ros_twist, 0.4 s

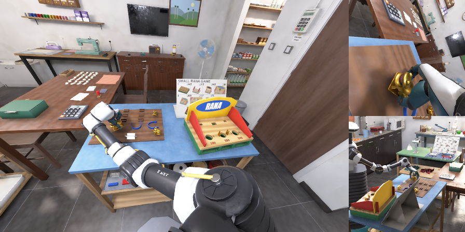R 678 -328 857, -11 -32 -94, 94 -34 0, 50, tips 16 15 124, 23 79 125, 6 80 125, -9 40 60, -20 39 54. Base. Head -53 35. Camera 92 -74 1386, 43 -66 -62, -80 -60 8

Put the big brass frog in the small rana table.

twist: {linear: {x: 0.000, y: 0.002, z: 0.025}, angular: {x: 0.00, y: 0.00, z: 0.00}}
gripper: {position: 0.035}
thumb: {thumb_x: 0.000, thumb_y: 0.000, thumb_z: 0.000}
index: {index_x: 0.000, index_y: 0.000, index_z: 0.000}
middle: {middle_x: 0.000, middle_y: 0.000, middle_z: 0.000}
ring: {ring_x: -0.002, ring_y: 0.002, ring_z: -0.003}
little: {little_x: -0.003, little_y: 0.004, little_z: -0.006}
cmd_vel: {linear: {x: 0.000, y: 0.000}, angular: {z: 0.000}}
head: {pan: 0.00, tilt: 0.00}
